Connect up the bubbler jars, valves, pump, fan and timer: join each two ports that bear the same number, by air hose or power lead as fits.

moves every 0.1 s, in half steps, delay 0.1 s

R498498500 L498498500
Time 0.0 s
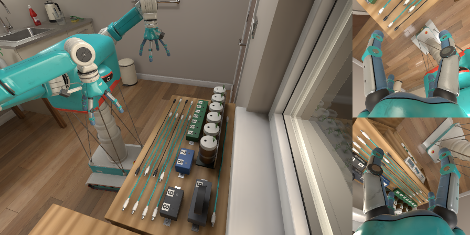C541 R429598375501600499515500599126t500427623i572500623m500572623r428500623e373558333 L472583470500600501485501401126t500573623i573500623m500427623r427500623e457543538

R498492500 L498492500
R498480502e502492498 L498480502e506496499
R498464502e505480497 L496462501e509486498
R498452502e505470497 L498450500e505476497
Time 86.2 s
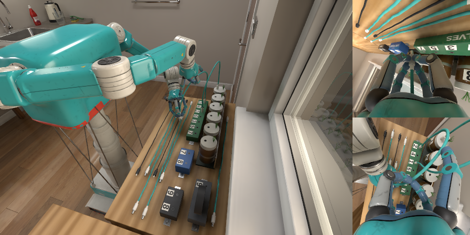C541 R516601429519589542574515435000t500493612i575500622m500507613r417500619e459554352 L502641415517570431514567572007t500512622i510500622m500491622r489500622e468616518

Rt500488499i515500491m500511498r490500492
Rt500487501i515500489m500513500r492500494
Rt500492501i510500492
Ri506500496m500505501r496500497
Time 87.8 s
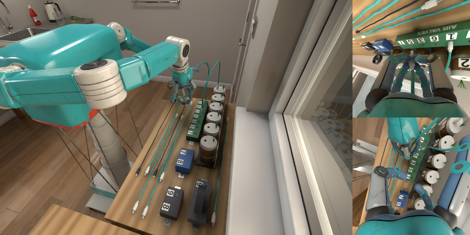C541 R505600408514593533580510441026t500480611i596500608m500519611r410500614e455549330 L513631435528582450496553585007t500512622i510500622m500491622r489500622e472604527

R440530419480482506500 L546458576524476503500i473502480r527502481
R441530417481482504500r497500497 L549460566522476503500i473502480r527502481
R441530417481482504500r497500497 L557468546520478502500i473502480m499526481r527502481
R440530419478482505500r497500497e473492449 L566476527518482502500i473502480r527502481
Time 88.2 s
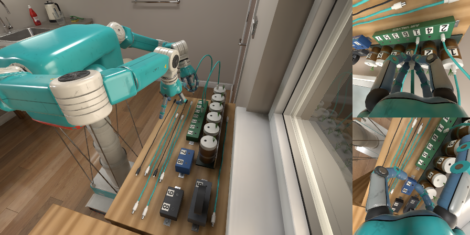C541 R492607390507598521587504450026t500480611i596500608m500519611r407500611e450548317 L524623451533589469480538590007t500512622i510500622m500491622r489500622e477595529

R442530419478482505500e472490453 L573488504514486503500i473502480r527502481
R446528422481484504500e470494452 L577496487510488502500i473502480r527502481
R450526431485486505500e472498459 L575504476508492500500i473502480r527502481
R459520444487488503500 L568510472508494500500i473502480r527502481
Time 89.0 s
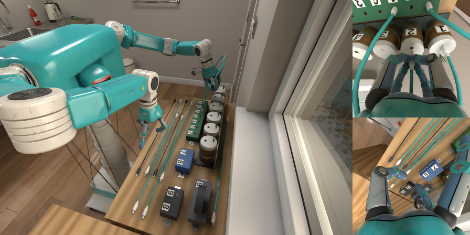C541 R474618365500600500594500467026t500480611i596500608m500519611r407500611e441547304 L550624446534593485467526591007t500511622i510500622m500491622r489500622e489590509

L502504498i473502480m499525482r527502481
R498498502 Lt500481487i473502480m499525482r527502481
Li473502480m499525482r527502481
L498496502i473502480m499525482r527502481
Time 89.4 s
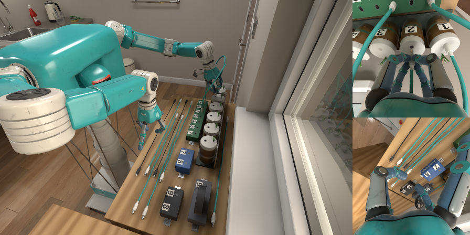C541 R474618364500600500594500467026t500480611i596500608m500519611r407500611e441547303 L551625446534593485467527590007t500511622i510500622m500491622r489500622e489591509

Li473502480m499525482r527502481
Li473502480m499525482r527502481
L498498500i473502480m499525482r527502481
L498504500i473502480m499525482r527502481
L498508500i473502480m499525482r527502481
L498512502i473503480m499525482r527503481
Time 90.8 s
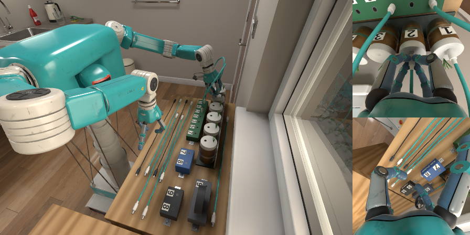C541 R474618364500600500594500467026t500480611i596500608m500519611r407500611e441547304 L551630446535593485467527590007t500511621i510500622m500491622r489500622e488593509

Li473503480m499525482r527503481
L500506502i473503480m499525482r527503481
L500512502i473503480m499525482r527503481
L500520502i473503480m499525482r527503481
L500526502i473503480m499525482r527503481
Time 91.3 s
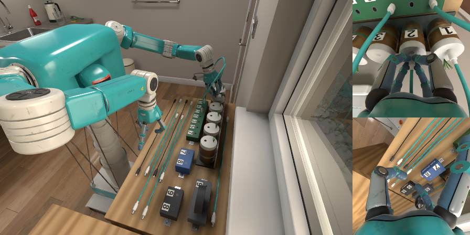C541 R474618364500600500594500467026t500480611i596500608m500519611r407500611e441547304 L551631446535593485467527590007t500511621i510500622m500491622r489500622e488593509

L498532502i473503480m499525482r527503481
L500536502t500482488i473500479m500527479r527500480
hold
L500516502
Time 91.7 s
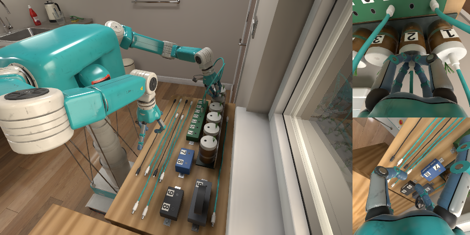C541 R474617365500600500594500467026t500480611i596500608m500519611r407500611e441547303 L551633446535592485467527590007t500511621i509500622m500491622r489500622e488594509

L500506502
L500498502
L500492502
hold
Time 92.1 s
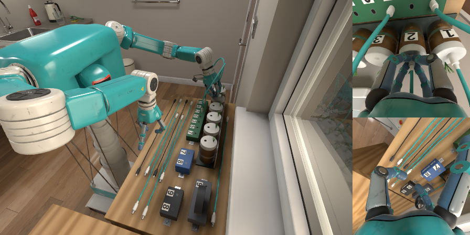C541 R474618364500600500594500467026t500480611i596500608m500519611r407500611e441547304 L551632446534593485467527591007t500511621i509500622m500491622r489500622e488594509

hold
R498504510t500503500m500497500r497500497 Lt500485491i478500484m500522484r523500485
R498512520500498498500t500505500m500495500 Lt500494497i491500495m500509495r509500495
R496522534499498496500t500505500 Lt500501500i501500500m500499500r499500500
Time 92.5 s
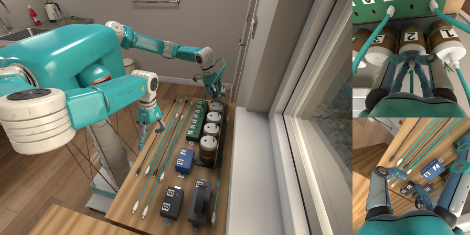C541 R474619366500600500594500467023t500482611i596500608m500518611r407500611e442548305 L551632446534593485467526590007t500512621i510500622m500491622r489500622e488594509

R497530549497498493500t500502499i499500501m500497498 Lt500502500i502500500m500498500r498500500
R496542563498496491500t500501500i500500501m500499500 Lt500503500i502500500m500497500r497500500
R496550573498494491500t500502499m500496498r497500497 L495494503t500503499i503500499m500497499r497500499
R495554575498494491500t500504497i496500503m500493496r499500500 L487488505t500512500i514500500m500486500r489500500
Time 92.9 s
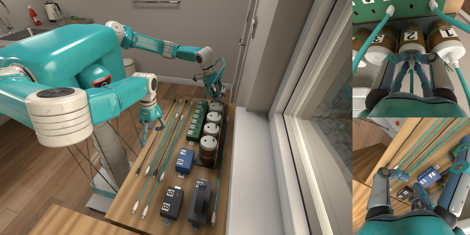C541 R474627377505600498595495470016t500485611i596500608m500515610r407500612e450553315 L551632446534593485467527590014t500515622i513500622m500487622r486500622e488594509

R496554571498496491500t500501500i499500500m500499500r497500497 L477484509500502500500t500520501i522500501m500478501r480500501
R497554557497496493500t500499501i501500499m500503502 L462478516498504500500t500525501i527500501m500473501r475500501
R499554543497496493500t500498502m500504503r497500497 L448474523498506498500t500517501
R500552527e509532531 L432472530498508498500r488500500
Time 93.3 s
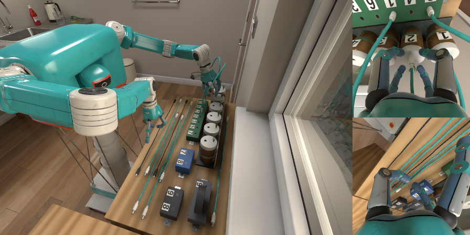C541 R474639390510599496596489473013t500487610i595500609m500513610r405500610e455562328 L545628449535592484469527591059t500538623i535500623m500465623r465500623e485593516

R502550511e504532519 L421472533497512497500i505500500m500495500
R503544503e501530513 L417480532497516495500
R502536500e500526508 L418488529495520493500r499500500
R502524498 L423500524494526490500
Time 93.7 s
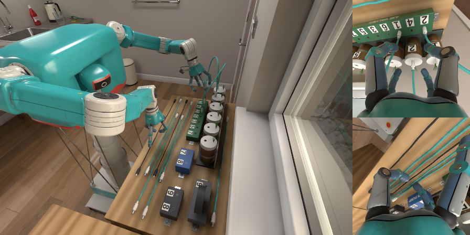C541 R475650393511599496596488474015t500486611i596500608m500514611r404500609e456568331 L529624455536591479479530593071t500542623i543500623m500457623r457500623e477593531

R500516500 L428508519494530490500
L431514513494532490500
R498500500 L434518512492534490500
L436520512492534488500
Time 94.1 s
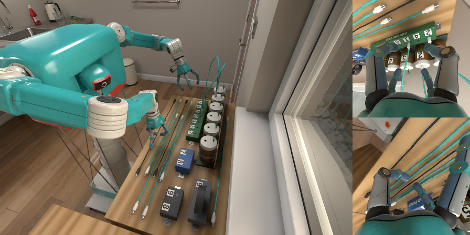C541 R476653392511599496596488474015t500486611i596500608m500514611r404500608e456570331 L514626459537587467503535594072t500542623i543500623m500457623r457500623e465592543

L438520511492534488500
L445516508492530490500
L453514508494524492500
L466510507495518493500
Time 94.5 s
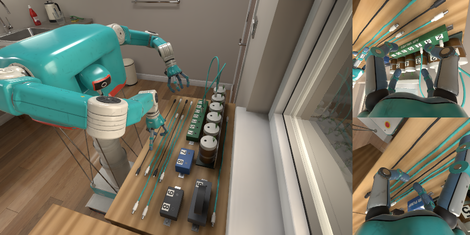C541 R476653392511599496596488474015t500486611i596500608m500514611r404500608e456570331 L501630460534582453527539588072t500542623i543500623m500457623r457500623e453589552

L479504503497512495500
L489500502
L496500501
hold
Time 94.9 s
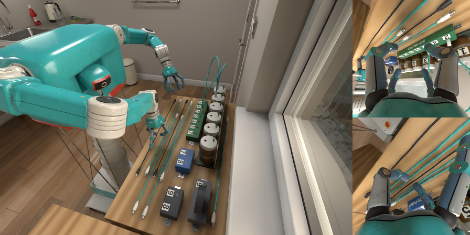C541 R476653392511599496596488474015t500486611i596500608m500514611r404500608e456570331 L497632461533580450535539585072t500542623i543500623m500457623r457500623e451588554

hold
R500506500500498500500
R500514500500494500500
R498526498500490500500
R501534496500488500500
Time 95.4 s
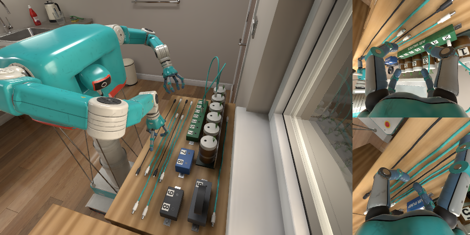C541 R476655392512599497596488476015t500486611i596500608m500514611r404500608e455572331 L497632461533580450534539585072t500542623i543500623m500457623r457500623e451588554

R501536496500490498500
R500534498500490498500
R500528500
R500518500
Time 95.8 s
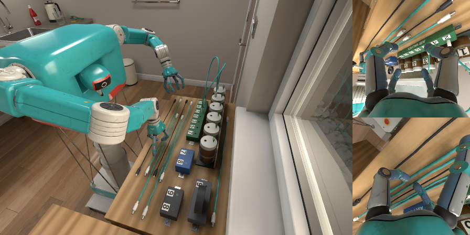C541 R476664391512599498598488484015t500486611i596500608m500514611r404500608e455577332 L497632461533580450534540585072t500542623i543500623m500457623r457500623e451588554

R500512500
R500508500
hold
R500502500500500500500
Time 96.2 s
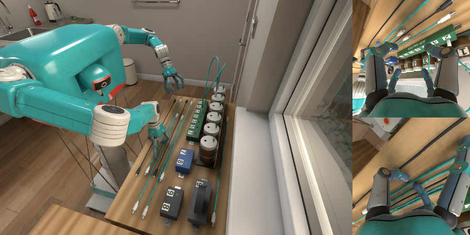C541 R476666391512599498598488484015t500486611i596500608m500514611r404500608e454578332 L497632461533580450534539585072t500542623i543500623m500457623r457500623e451588554

hold
Rt500499501
hold
hold
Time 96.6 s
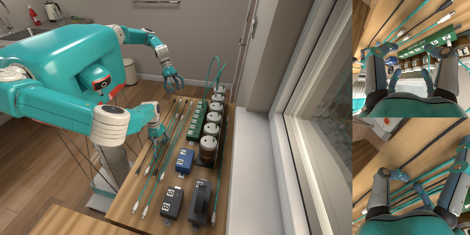C541 R476666391512599498598488484015t500486610i596500608m500514611r404500608e455578332 L497632461533580450534539585072t500542623i543500623m500457623r457500623e451588554

hold
hold
hold
Rt500499502
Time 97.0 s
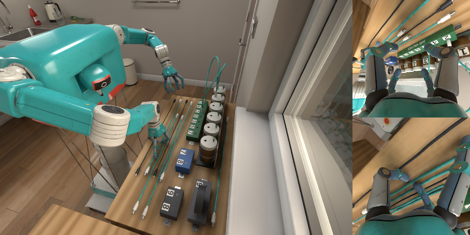C541 R476666391512599498598488484015t500486610i596500608m500514611r404500608e455578332 L497632461533580450534540585072t500542623i543500623m500457623r457500623e451588554

Rt500504501m500495500
hold
Rt500505500m500495500
R502502498t500505500m500495500
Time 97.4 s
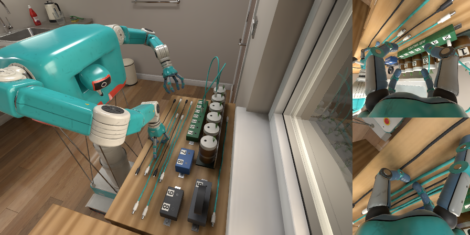C541 R476666392512599498598488484008t500489611i596500608m500511611r404500608e454578332 L497632461533580450534540585072t500542623i543500623m500457623r457500623e451588554

Rt500505500m500495500
Rt500505500m500495500
Rt500503500m500499500
Rt500503498i499500501m500495497r501500501
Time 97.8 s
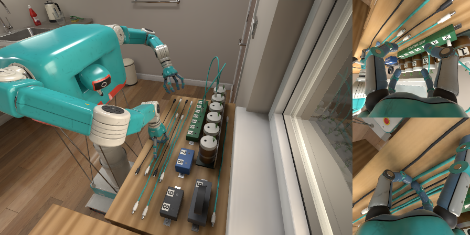C541 R477666392512599498598488484002t500493612i596500608m500508612r404500608e454578332 L497632461533580450534539585072t500542623i543500623m500457623r457500623e451588554

R500502498t500506495i496500504m500490493r503500503
R500500498t500508494i495500504m500487491r505500504
R500496498i495500504r505500504
R500488498i495500504r505500504
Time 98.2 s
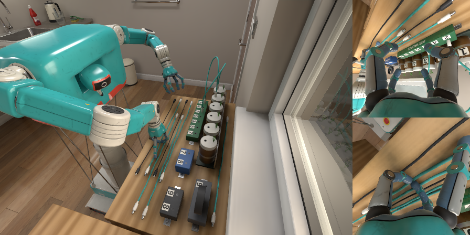C541 R477666392512599498598488484001t500493612i592500612m500508612r406500610e454578332 L497632461533580450534540585072t500542623i543500623m500457623r457500623e451588554

R500478500i495500504r505500504e504484501
R500468500i494500504r505500504e505474497
R498464500i494500504r506500504
R500468500i494500504r506500504
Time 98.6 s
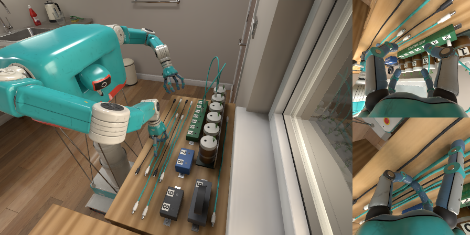C541 R477661391512599498598488484001t500493612i586500616m500507612r411500614e455574331 L497632461533580450534540585072t500542623i543500623m500457623r457500623e451588554

R498478500i494500503r506500504
R498488500r506500503
Rr506500503
R500498502i496500502r506500503
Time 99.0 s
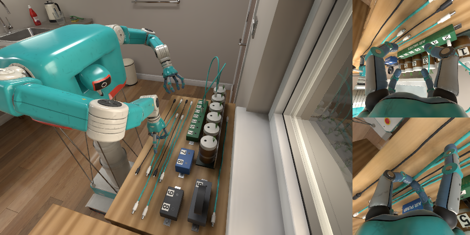C541 R477658391512599498598488484001t500493612i579500620m500507612r419500619e455572331 L497632461533580450534540585072t500542623i543500623m500457623r457500623e451588554

Ri496500502r505500503
Rr504500502
hold
hold
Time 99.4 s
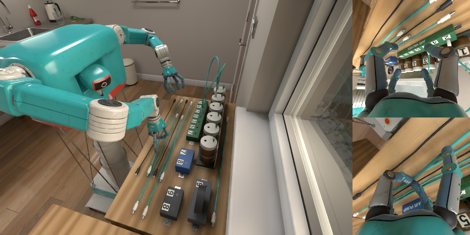C541 R477658391512599498598488484001t500493612i576500622m500507612r424500622e455572331 L497632461533580450534540585072t500542623i543500623m500457623r457500623e451588554

hold
hold
hold
hold
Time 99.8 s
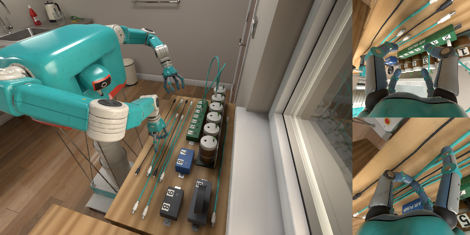C541 R477658391512599498598488484001t500493612i576500622m500507612r425500622e455572331 L497632461533580450534540585072t500542623i543500623m500457623r457500623e451588554

hold
hold
R500490500
R500480500
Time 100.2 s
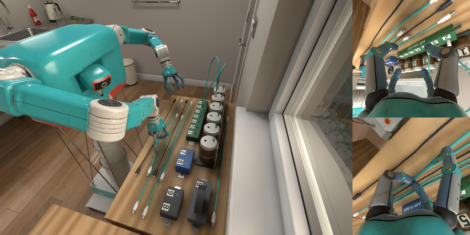C541 R477658391512599498598488484001t500493612i576500622m500507612r425500622e455572331 L497632461533580450534540585072t500542623i543500623m500457623r457500623e451588554

R500470500
R498462500
R498450500
R500440500
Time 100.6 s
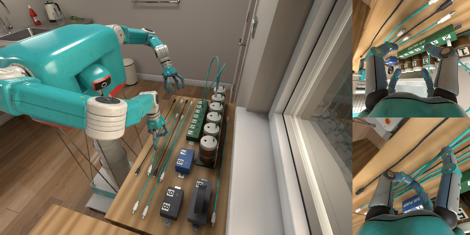C541 R477651391512599498598488484001t500493612i576500622m500507612r425500622e455567329 L497632461533580450534540585072t500542623i543500623m500457623r457500623e451588554

R500430500e500452492
R500420500e498442489
R500406500
R500398500
